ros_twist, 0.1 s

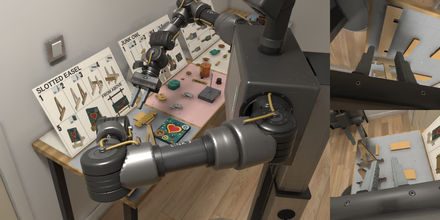R 457 -149 1040, 30 76 -58, 93 -37 0, 24. L 423 80 914, -15 -31 -94, 90 -43 0, 40. Base. Camera 276 853 1791, 6 -79 -61, -100 -9 3

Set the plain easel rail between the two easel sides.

right_twist: {linear: {x: 0.000, y: 0.000, z: 0.000}, angular: {x: 0.00, y: 0.00, z: 0.00}}
right_gripper: {position: 0.024}
left_twist: {linear: {x: -0.022, y: -0.039, z: -0.103}, angular: {x: 0.06, y: -0.09, z: 0.08}}
left_gripper: {position: 0.040}
cmd_vel: {linear: {x: 0.000, y: 0.000}, angular: {z: 0.00}}
